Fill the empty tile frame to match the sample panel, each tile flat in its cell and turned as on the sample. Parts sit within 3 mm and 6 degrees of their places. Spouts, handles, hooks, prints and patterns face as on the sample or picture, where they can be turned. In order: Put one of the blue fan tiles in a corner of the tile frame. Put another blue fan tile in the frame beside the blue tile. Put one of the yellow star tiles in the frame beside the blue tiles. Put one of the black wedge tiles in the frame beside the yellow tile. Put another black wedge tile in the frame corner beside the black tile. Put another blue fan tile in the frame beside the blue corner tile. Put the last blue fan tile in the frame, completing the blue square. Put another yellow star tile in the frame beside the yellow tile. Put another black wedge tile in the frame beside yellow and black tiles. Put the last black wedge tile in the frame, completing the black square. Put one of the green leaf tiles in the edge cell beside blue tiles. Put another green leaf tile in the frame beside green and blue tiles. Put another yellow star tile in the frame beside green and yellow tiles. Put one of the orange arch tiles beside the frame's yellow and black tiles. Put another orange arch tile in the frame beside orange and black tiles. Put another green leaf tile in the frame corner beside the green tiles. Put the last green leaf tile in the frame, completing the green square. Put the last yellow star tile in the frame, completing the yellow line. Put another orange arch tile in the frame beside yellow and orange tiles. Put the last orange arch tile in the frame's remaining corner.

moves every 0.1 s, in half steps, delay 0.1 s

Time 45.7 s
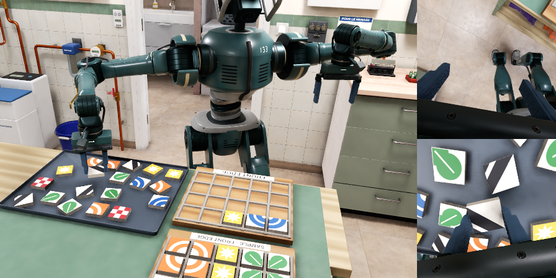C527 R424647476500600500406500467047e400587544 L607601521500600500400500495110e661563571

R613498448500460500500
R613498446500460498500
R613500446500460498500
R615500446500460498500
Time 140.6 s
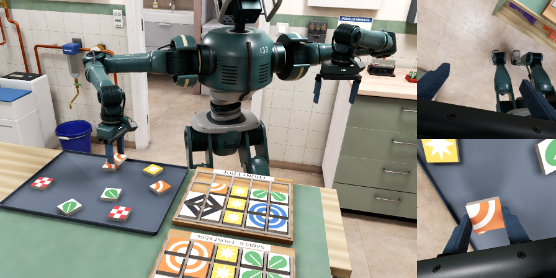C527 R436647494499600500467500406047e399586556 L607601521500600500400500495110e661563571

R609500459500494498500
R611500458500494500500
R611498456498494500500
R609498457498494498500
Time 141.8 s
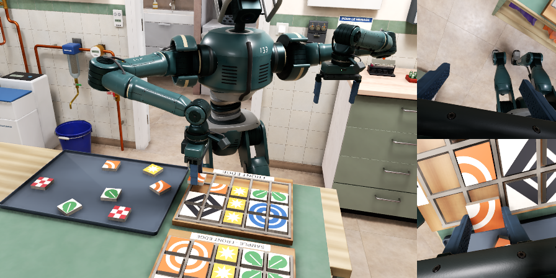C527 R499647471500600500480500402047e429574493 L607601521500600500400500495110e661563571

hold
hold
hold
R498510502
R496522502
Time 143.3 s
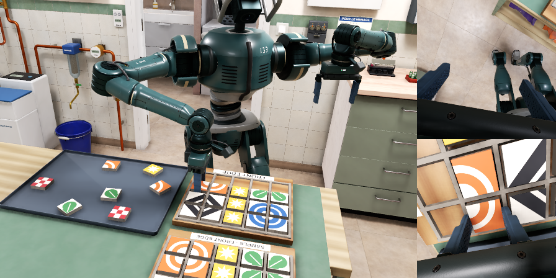C527 R499654471500600500480500402048e430577492 L607601521500600500400500495110e661563571

R500500500
R500496498
R500488498
R498478500e500484502
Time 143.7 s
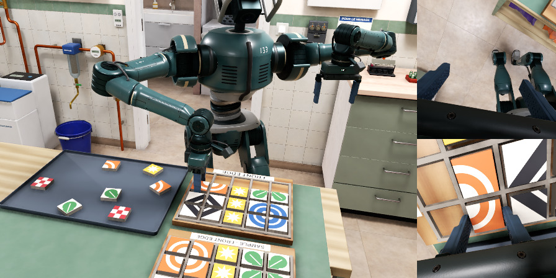C527 R499654471500600500480500402050e430577493 L607601521500600500400500495110e661563571

R488472501
R472472496
R445478492500498500500
R415484490500494500500
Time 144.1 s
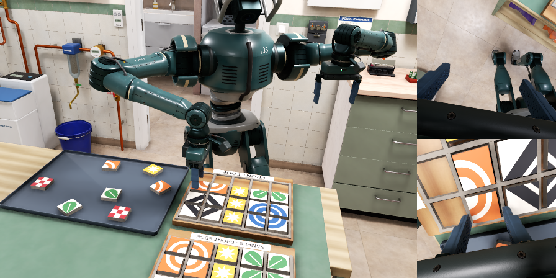C527 R495648471500600500480500402050e425574497 L607601521500600500400500495110e661563571

R393492487500494500500
R381498484502494502500
R377500484502494502500
R377500484500494500500
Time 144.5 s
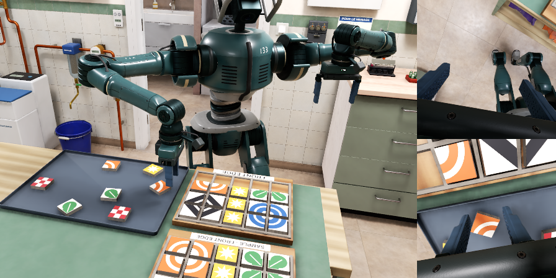C527 R472647467500600500485500401050e411577513 L607601521500600500400500495110e661563571

R377500484500492500500
R377502484500492502500
R387502486500494502500
R403500488500494502500
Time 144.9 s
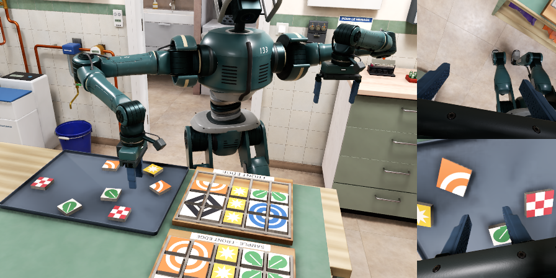C527 R447647464500600500490500401050e404580526 L607601521500600500400500495110e661563571

R431500491
R462500495
R484500497
hold
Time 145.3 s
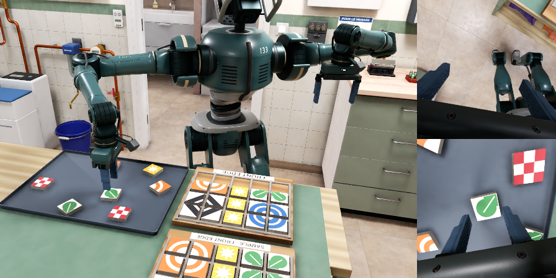C527 R434647462500600500492500400050e403581529 L607601521500600500400500495110e661563571

hold
hold
R500510500500498500508
R500520502
R500528502500500500500
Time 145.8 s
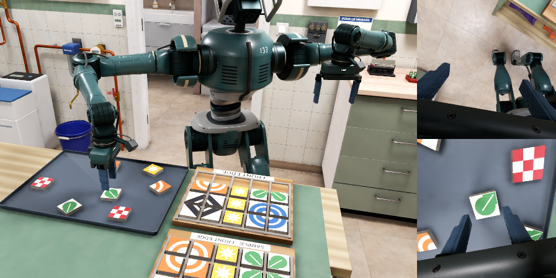C527 R434648462500600500492500400055e403581529 L607601521500600500400500495110e661563571

R502534502
R500534500
R500530500
R500520500
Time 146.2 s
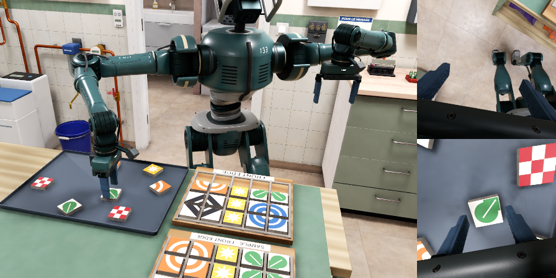C527 R434655462500600500492500400058e403581528 L607601521500600500400500495110e661563571

R500514500
hold
hold
hold
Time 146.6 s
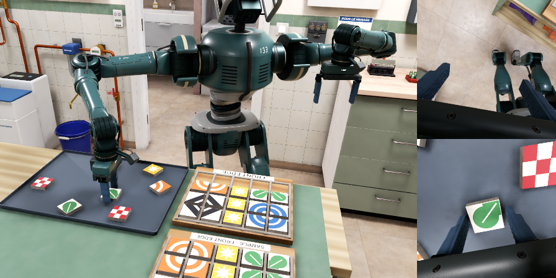C527 R434657462500600500492500400058e404581528 L607601521500600500400500495110e661563571

R500500500500500500480
hold
hold
hold
hold
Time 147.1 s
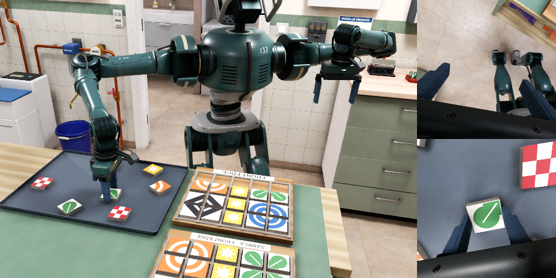C527 R434657462500600500492500400047e404581528 L607601521500600500400500495110e661563571

hold
R500498500
R500494500
R502484500
R502470502
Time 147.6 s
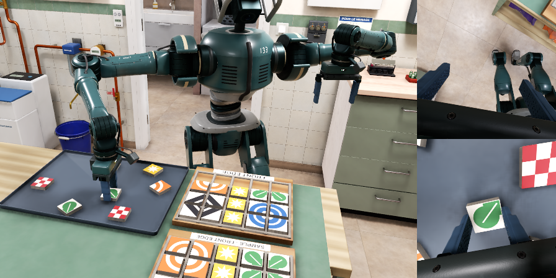C527 R434656462500600500492500400047e403581528 L607601521500600500400500495110e661563571

R510462501500504500500
R528460502500510500500
R554466504500520500500
R582478504500532500500
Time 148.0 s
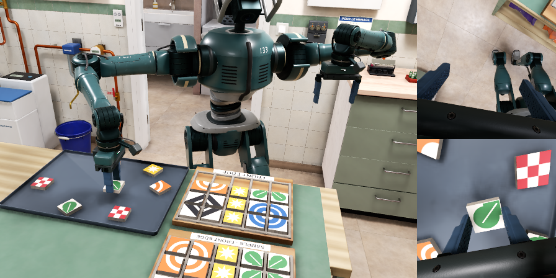C527 R440648463500600500484500401047e404580527 L607601521500600500400500495110e661563571

R603488507500540500500e521486452 Le500500500
R617496508500544500500e528482440
R619498508498544498500e538480433
R621502510500546498500
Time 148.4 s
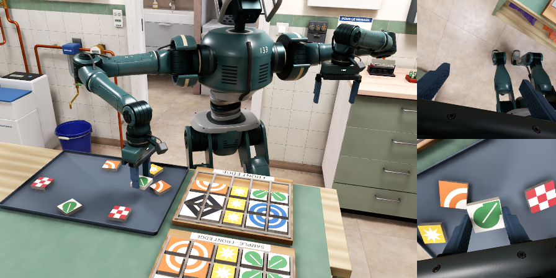C527 R463647465499600500456500410047e410577515 L607601521500600500400500495110e661563571

R621498508500546498500
R621500510500546498500
R621500510498548498500
R621500510498548500500e583488424
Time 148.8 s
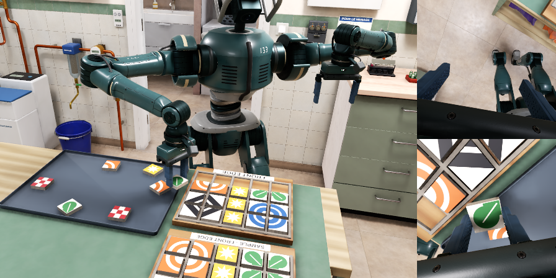C527 R489647467500600500428500430047e423575499 L607601521500600500400500495110e661563571

R621498510500546500500e588484430
R623498510500546498500
R623500510500548498500
R621500510500548498500
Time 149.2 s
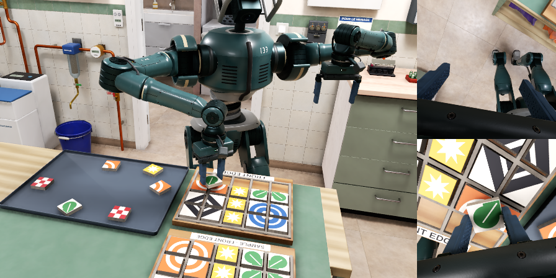C527 R514647470499600500409500458047e443573485 L607601521500600500400500495110e661563571

R619498510498546498500
R621500510498546498500e614500468
R621500510500546498500e615496478
R619502510500546498500e615500488
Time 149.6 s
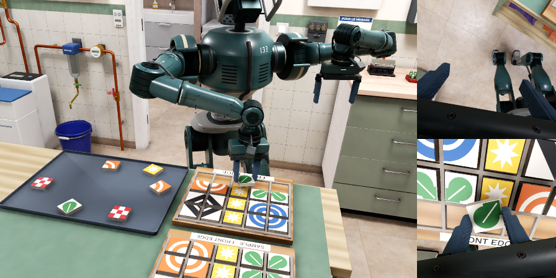C527 R540647472500600500400500491047e467573478 L607601521500600500400500495110e661563571

R609502509500542500500e602512495
R595500508498536498500e592508502
R567502506498526498500e563502506
R536502504500514500500e532508504
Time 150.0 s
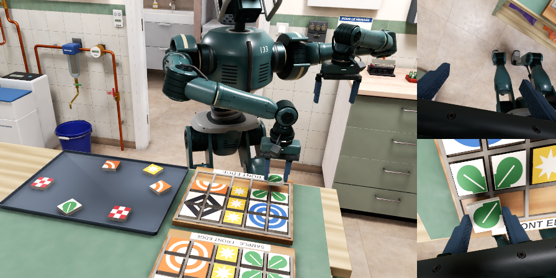C527 R559648474500600500401500517047e487575478 L607601521500600500400500495110e661564571

R516496501500506500500e510504501
Re502502500
hold
hold
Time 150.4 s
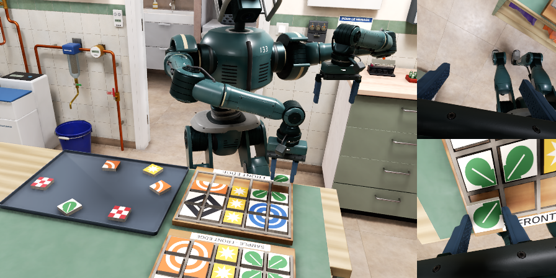C527 R562647474500600500402500520047e488575478 L607601521500600500400500495110e661562571

hold
hold
R498510498
R496522498
R496528500
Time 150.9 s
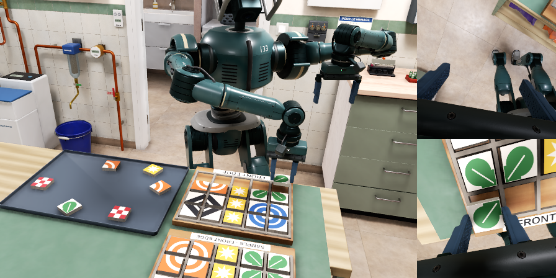C527 R561649474500600500402500520047e488576478 L607601521500600500400500495110e661562571

R498528500
R500520500
R502512500
hold
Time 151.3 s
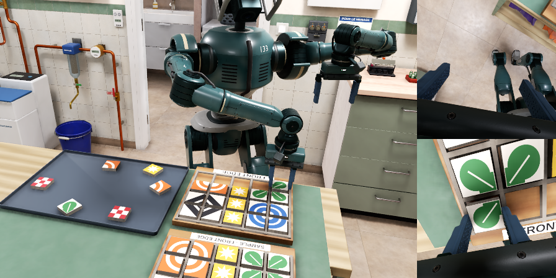C527 R561654474500600500402500520047e489579478 L607601521500600500400500495110e661562571

R500504500
hold
hold
R500504500500500500510
R500504500500500500503
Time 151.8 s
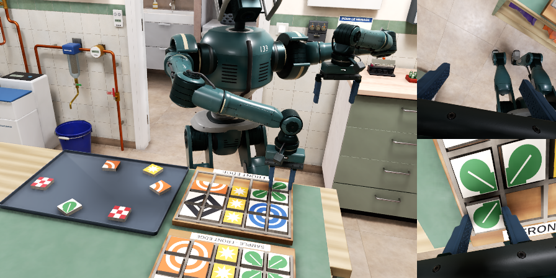C527 R561654474500600500402500520049e488579478 L607601521500600500400500495110e661562571

R500502500
R500496500
R500488500
R500478500
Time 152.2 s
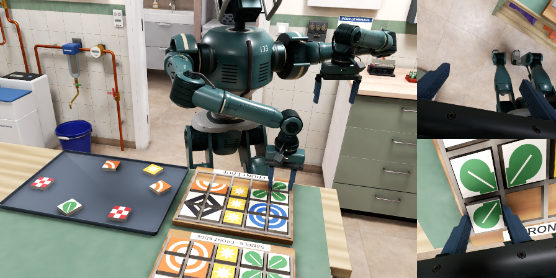C527 R561653474500600500402500520050e488579478 L607601521500600500400500495110e661562571

R490472499
R472472496500502500500
R447476490500504500500
R419484483500508500500
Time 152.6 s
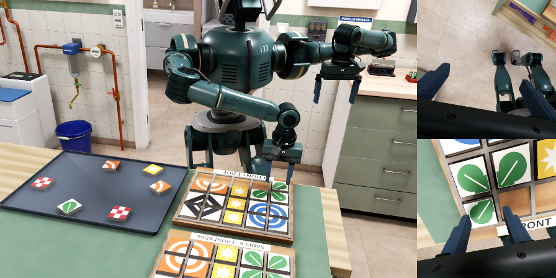C527 R555648473500600500402500521050e482575478 L607601521500600500400500495110e661562571

R396492481500510500500
R384500480500510500500
R380500478500510500500
R380500478502510500500
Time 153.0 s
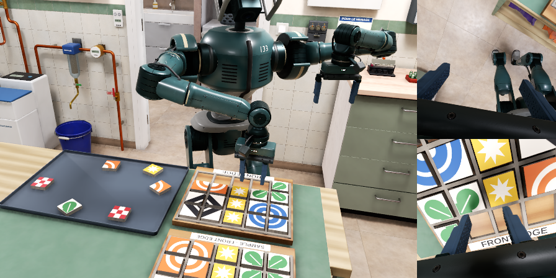C527 R532647468501600500404501528050e459574479 L607601521500600500400500495110e661562571

R380500480502510502500e400494533
R380502480500510502500e403492541
R380500480500510502500
R378500478500512502500
